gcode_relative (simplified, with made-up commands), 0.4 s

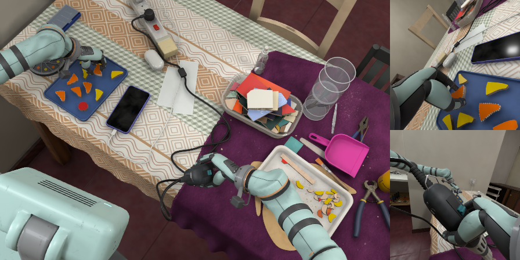R 453 -32 160, -49 44 -75, 48 86 19, 22, tips 13 17 103, 17 54 106, 2 49 104. L 551 435 45, 0 0 -100, -92 40 0, 9, tips 13 -24 105, 13 -55 105, 5 -37 57. Base. Camera 126 -202 1155, 38 23 -90, 63 -77 7

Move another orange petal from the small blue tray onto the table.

T1 G91 G1 X0.0 Y0.0 Z0.0 A0.0 B0.0 C0.0 S6.6
T2 G91 G1 X1.6 Y-17.6 Z-0.2 A-0.1 B0.1 C-4.0 S0.0
